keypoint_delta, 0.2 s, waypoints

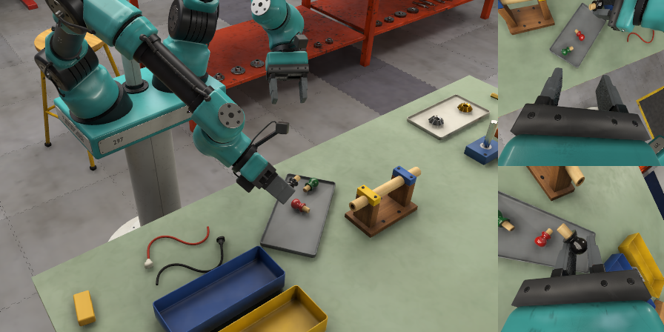R 66 706 787, 75 57 -34, 5 -56 -83, 21. L 87 623 1033, 5 65 -76, -100 -3 -9, 57. Camera 1664, -1 63 78, 100 1 0

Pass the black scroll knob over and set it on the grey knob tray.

R493497503501490484499514520 L499502493498500503490500498
